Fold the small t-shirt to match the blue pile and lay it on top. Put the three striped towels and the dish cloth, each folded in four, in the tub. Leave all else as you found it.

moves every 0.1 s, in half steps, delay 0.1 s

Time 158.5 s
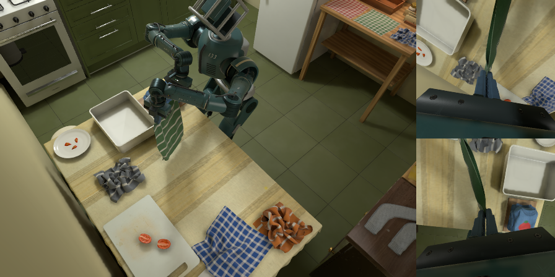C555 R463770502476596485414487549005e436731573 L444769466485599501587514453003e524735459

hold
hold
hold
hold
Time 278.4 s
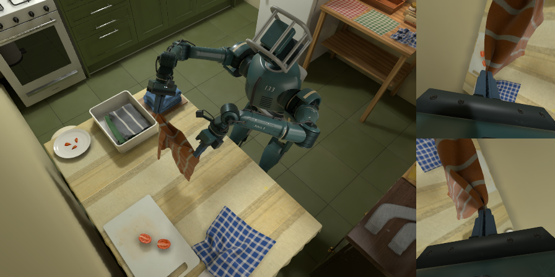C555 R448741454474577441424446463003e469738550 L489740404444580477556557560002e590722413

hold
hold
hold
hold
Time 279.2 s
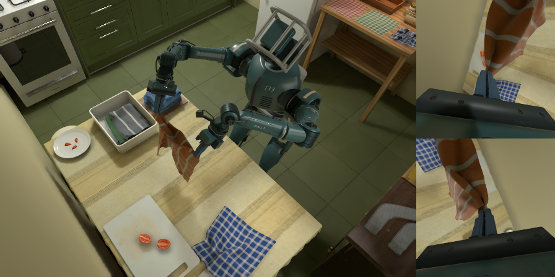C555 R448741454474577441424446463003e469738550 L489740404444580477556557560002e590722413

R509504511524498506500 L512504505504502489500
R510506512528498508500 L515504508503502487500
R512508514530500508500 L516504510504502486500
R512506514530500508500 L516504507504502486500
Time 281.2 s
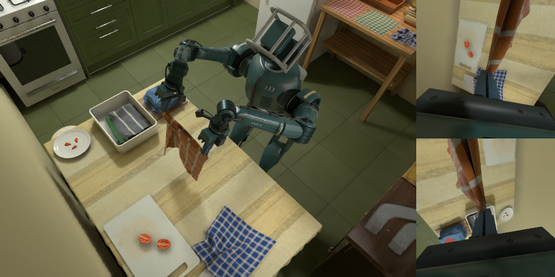C555 R454744460464592485432463437003e478727536 L497743408464592483569538561002e587720416

hold
hold
hold
hold
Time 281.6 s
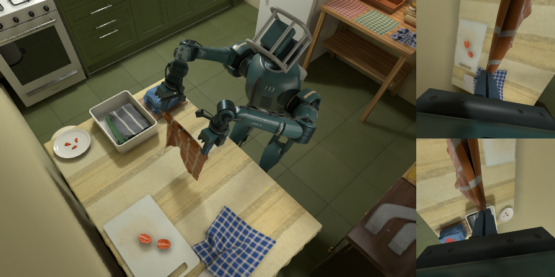C555 R454744460464592485432463437003e478727536 L497743408464592483569538561002e587720416

hold
hold
hold
hold
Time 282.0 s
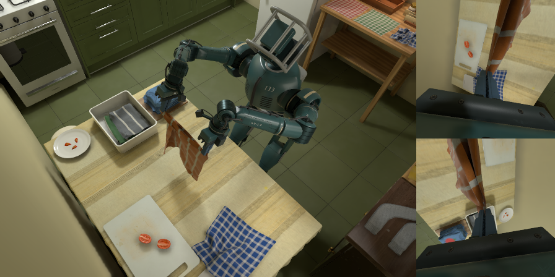C555 R454744460464592485432463437003e478727536 L497743408464592483569538561002e587720416

hold
hold
hold
hold
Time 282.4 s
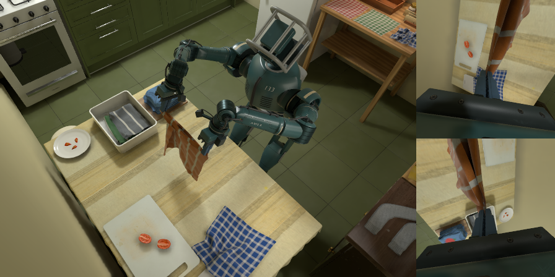C555 R454744460464592485432463437003e478727536 L497743408464592483569538561002e587720416

hold
hold
hold
hold
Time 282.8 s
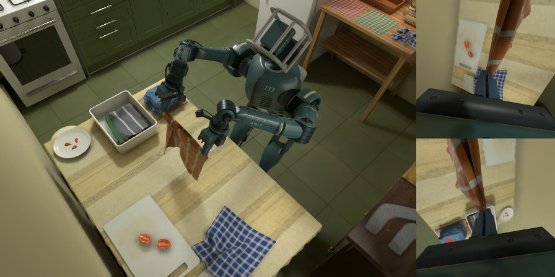C555 R454744460464592485432463437003e478727536 L497743408464592483569538561002e587720416

hold
hold
hold
hold
R509452505477500498500 L506452508497500515500
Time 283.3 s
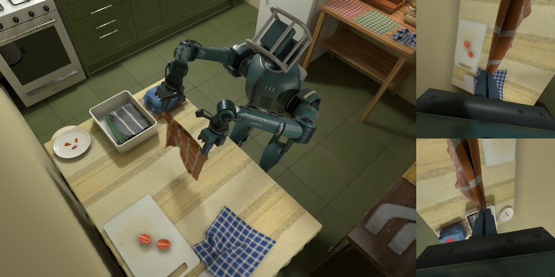C555 R454744460464592485432463437003e478727536 L497743408464592483569538561002e587720416

R519402513455500496500 L514404517493498529500e546468506
R533372527451500497500 L530374530489496530500e551456515
R530398527460500499500 L529398528488496520500e537464516
R479542481480500498500 L480542483e507518484
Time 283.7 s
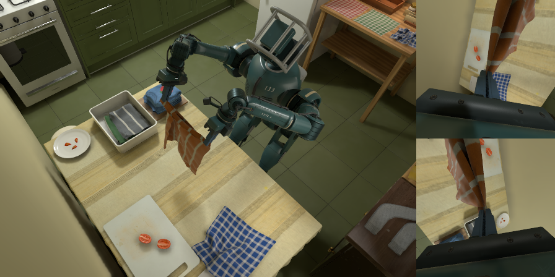C555 R458727463465586463431450448003e477723545 L501726411451584479561551560002e594715418

R437660443496500495500 L436660444502500499500e480564460
R471556475502500496500 L471556475503500497500e490520488
R537382532497500503500 L538380531498500504500e513452531
R526442522494500502500 L526442522495500504500e503482510
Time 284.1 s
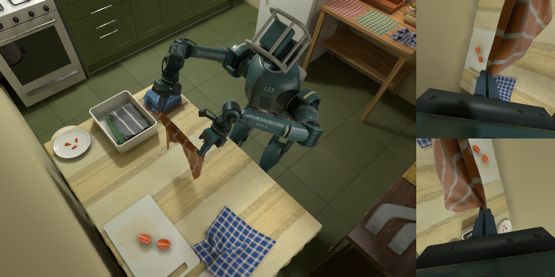C555 R451740457467584457429448452003e472731548 L494739405450583478560552560002e593719414

R457622461498500494500 L454626463500500497500e471552472
R427614441498500488500 L429616440e466542481
R475476479494500492500 L475474479502500499500e479490515
R521420516487500500500 L518418519495500507500
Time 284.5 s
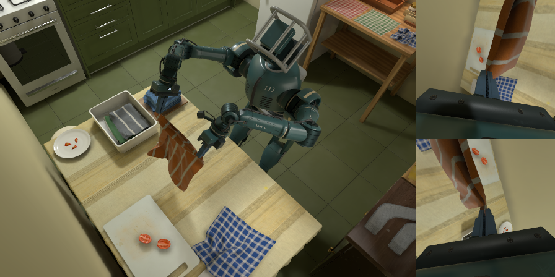C555 R447744455470584455428449453003e471734547 L490743403450584478560552561002e591721414

R512488508487500500500 L510488509495500507500
R484544490492500494500 L487544487
R488538492494500492500 L490538491
R505508503
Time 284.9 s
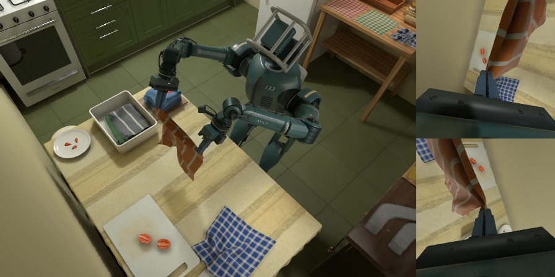C555 R450736456470580448428446458003e471734548 L493735405447581475558556559002e591720415

L505498503
R499502498
hold
hold
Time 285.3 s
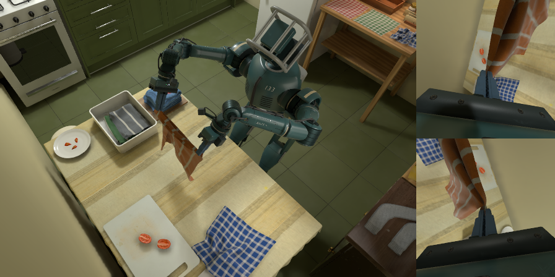C555 R449739456472579446426446459003e470735549 L492738404447581476558556559002e591721414

hold
L500498500
L500498500
L501498502
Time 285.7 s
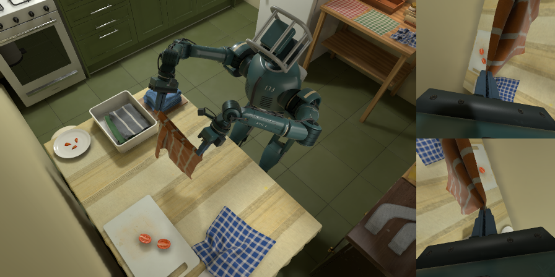C555 R449739456472580446426446459003e470735549 L492738404447581476558556559002e591721414

R501498502
hold
hold
hold
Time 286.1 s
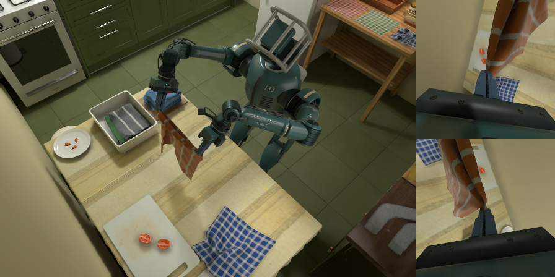C555 R450739456472580446426446459003e470735549 L492737405447581476558556559002e591720414

hold
hold
hold
hold
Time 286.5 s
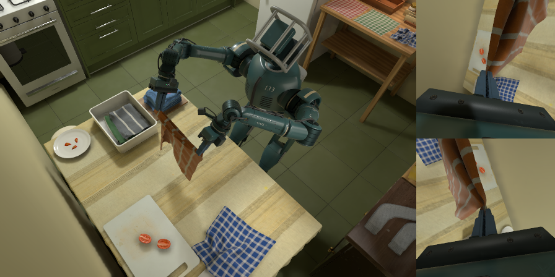C555 R450739456472580446426446459003e470735549 L492737405447581476558556559002e591720414

hold
hold
hold
hold
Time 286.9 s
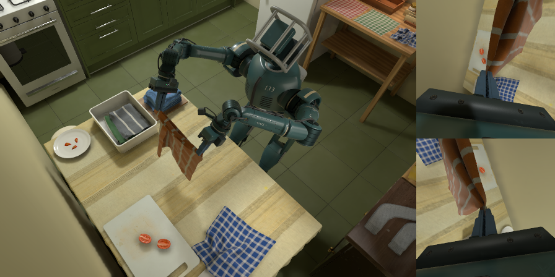C555 R449739456472580446426446459003e470735549 L492737404447581476558556559002e591720414

hold
hold
hold
hold
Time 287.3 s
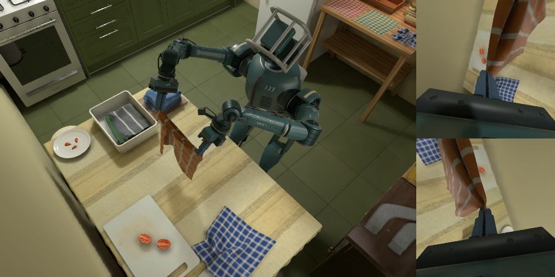C555 R449739456472580446426446459003e470735549 L492737404447581476558556559002e591720414

hold
hold
hold
hold
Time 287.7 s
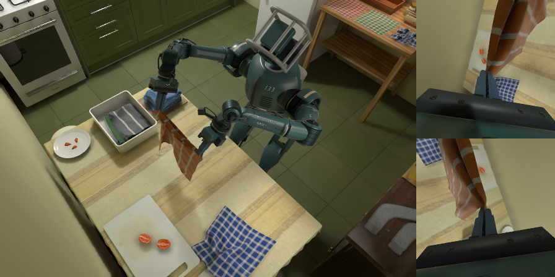C555 R449739456472580446426446459003e470735549 L492737404447581476558556559002e591720414

hold
hold
hold
hold
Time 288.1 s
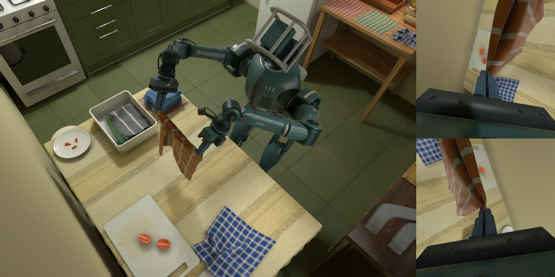C555 R449739456472580446426446459003e470735549 L492737404447581476558556559002e591720414

hold
hold
hold
hold
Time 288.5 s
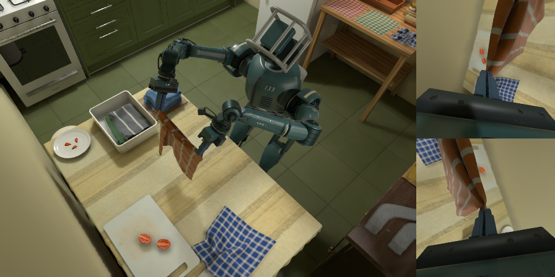C555 R449739456472580446426446459003e470735549 L492737405447581476558556559002e591720414

hold
hold
hold
hold
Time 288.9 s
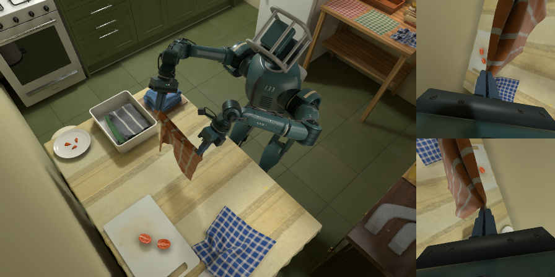C555 R449739456472580446426446459003e470735549 L492737405447581476558556559002e591720414

hold
hold
hold
hold
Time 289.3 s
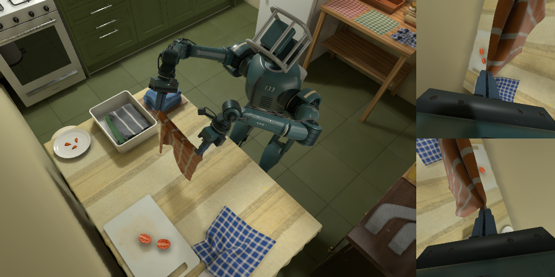C555 R449739456472580446426446459003e470735549 L492737404447581476558556559002e591720414

hold
hold
hold
hold
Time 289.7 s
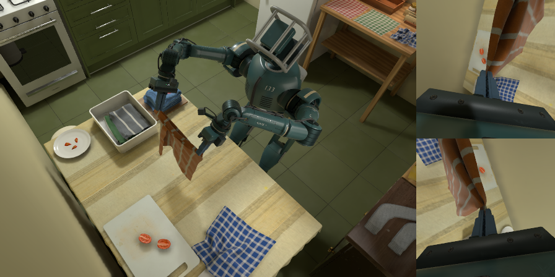C555 R449739456472580446426446459003e470735549 L492737404447581476558556559002e591720414

hold
hold
hold
hold
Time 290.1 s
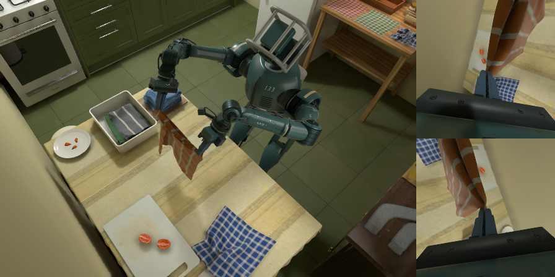C555 R449739456472580446426446459003e470735549 L492737404447581476558556559002e591720414

hold
hold
hold
R492520494 L492520494
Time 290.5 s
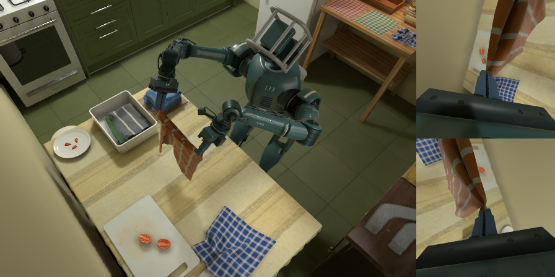C555 R449739456472580446426446459003e470735549 L492737404447581476558556559002e591720414

R487542487503500500500 L485542489503500500500
R486568486506500501500 L484568487506500501500e498526486
R492580491506500501500e491528505 L491580495506500501500e506528482
R505584503506498498500 L505584506506502498500e516530479
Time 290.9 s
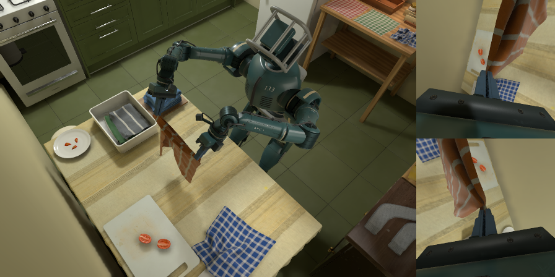C555 R448745455472580447426447458003e469739549 L490743403447581477558555560002e591724412

R521582516506498495500 L521582516506502495500
R540568532506498492500 L538568531508502494500
R554554546508496491500 L554556543508502491500
R562542553509496490500 L563542551509504490500
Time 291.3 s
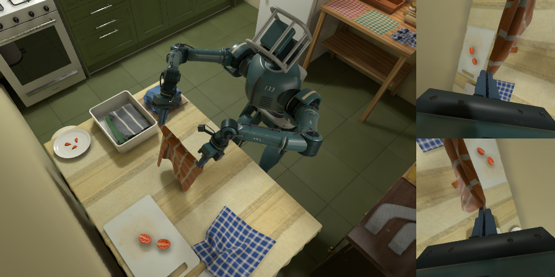C555 R451764457475584451425451455003e466746554 L494762406449584482560550562002e595730408

R563538554509496490500 L566536554508504488500e540504492
R565540553511496488500 L565540553510502487500e537502495
R562544553511496488500 L561544551510502487500e533508493
R561548551511496485500 L561548551513504487500e531514490
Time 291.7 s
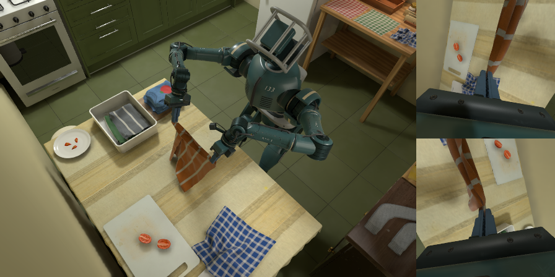C555 R465773468483588456424460450003e464750563 L507771417456589488565541564002e604732405

R559552549511496485500 L561552548513504487500e529516491
R558554548513496487500 L558554548511504485500
R557556546513496487500 L557558546511504485500
R553558545510496487500e500518531 L553560545510504487500
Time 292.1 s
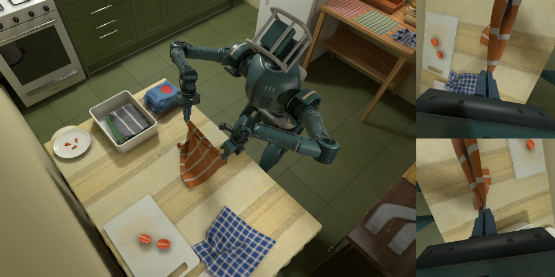C555 R478784479492593463422471445003e464754569 L520782427464593496570530565002e611735404

R551562543508496488500 L551562543509502490500
R550566542509496490500 L550564542509504490500
R548568538509496490500 L550568539509504490500
R544568537509496490500 L545570535509502490500e509520495
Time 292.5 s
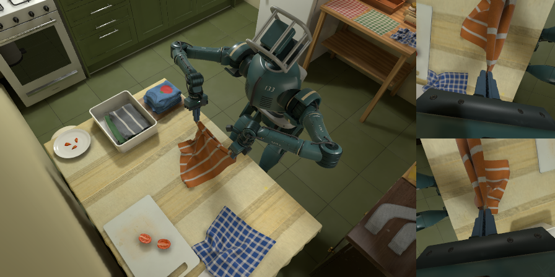C555 R488795487500595468421481442003e464759575 L530794435471596502573521565002e615740402

R544570537508496491500 L542570535508502488500
R542572535508496491500 L542572535507502489500
R540572532506498492500 L540574532506502492500
R538576531506498492500 L538576531506502492500
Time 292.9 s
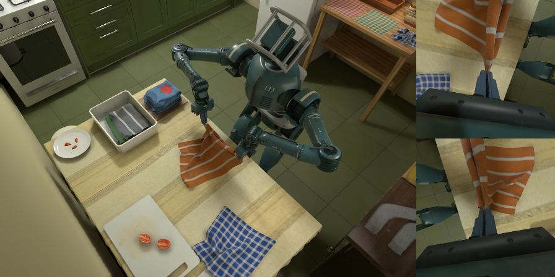C555 R498812496509596475422491438003e465766579 L540811444480597509576510564002e616745401

R534576529505498493500 L537576529505502493500
R532580526505498493500e506530511 L533578527505502493500e491530495
R526578522505498493500 L528578521506502495500e489530496
R521572516 L521572516
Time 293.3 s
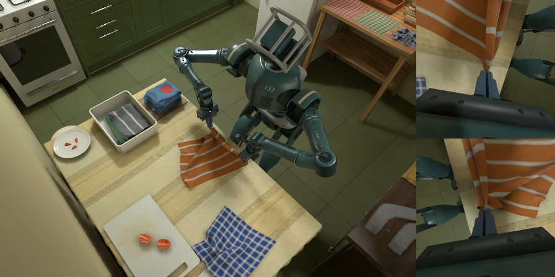C555 R505827501513597478423497437003e466773581 L547826449484598513577504563002e614752399

R515562511 L515562511
R509546508 L509548508
R504532505 L505534503
R503518503 L503518500
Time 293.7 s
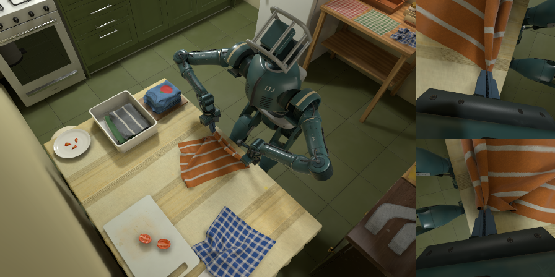C555 R509841504516597480423500436003e467779582 L551840452486598516578501563002e612759399

hold
hold
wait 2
R499500498
L499500498
